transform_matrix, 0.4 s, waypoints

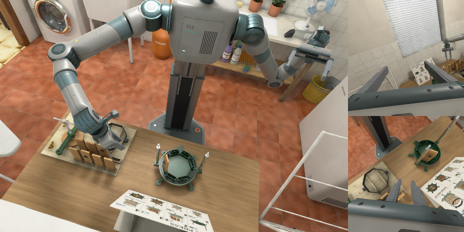R 567 -311 263, -19 32 -93, 85 52 0, 34. L 322 432 606, 87 -49 -7, -49 -86 -16, 128. Base. Camera 1039 -125 1148, -60 4 -80, -7 99 11
right matrix: -0.485 0.853 -0.195 0.567 0.790 0.523 0.321 -0.311 0.376 0.002 -0.927 0.263; gripper: 0.034
left matrix: -0.017 -0.490 0.871 0.322 -0.174 -0.857 -0.486 0.432 0.985 -0.160 -0.071 0.606; gripper: 0.128
base: 0.000 0.000 0.000

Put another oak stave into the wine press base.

right matrix: -0.060 0.998 -0.024 0.538 0.925 0.064 0.375 -0.396 0.376 0.000 -0.927 0.220
left matrix: -0.018 -0.489 0.872 0.322 -0.175 -0.857 -0.485 0.432 0.984 -0.161 -0.070 0.606
